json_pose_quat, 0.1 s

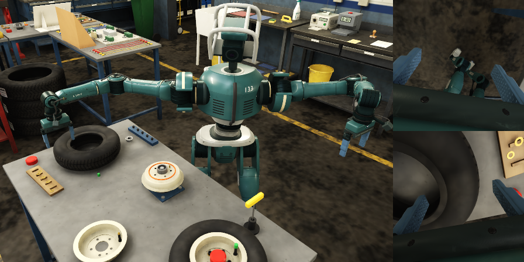R 129 -780 123, 0 -1 -100, 62 -79 0, 101. L 373 428 245, 0 0 -100, 52 -85 0, 110. Base. Camera 1339 -192 922, -85 2 -53, 2 100 1
{"right": {"position": [0.129, -0.780, 0.123], "rotation": [0.003, 0.945, 0.326, -0.002], "gripper": 0.101}, "left": {"position": [0.373, 0.428, 0.245], "rotation": [0.001, -0.963, -0.271, 0.000], "gripper": 0.110}, "base": [0.000, 0.000, 0.000]}

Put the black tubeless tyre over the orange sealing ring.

{"right": {"position": [0.129, -0.779, 0.123]}}
